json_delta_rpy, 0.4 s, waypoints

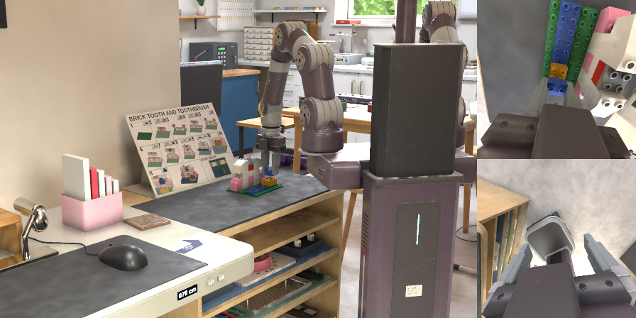R 313 -233 856, 0 0 -100, -33 -95 0, 94. L 391 266 791, 0 0 -100, 74 68 1, 30. Base. Camera -1666 718 1319, 96 -16 -23, -16 -99 0

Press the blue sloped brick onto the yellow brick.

{"right": {"position": {"x": 0.3, "y": 0.1, "z": -0.1}}, "left": {"position": {"x": 0.1, "y": -0.3, "z": -5.9}, "rotation": {"roll": -0.5, "pitch": 0.2, "yaw": 0.0}, "grip": 0.22}}
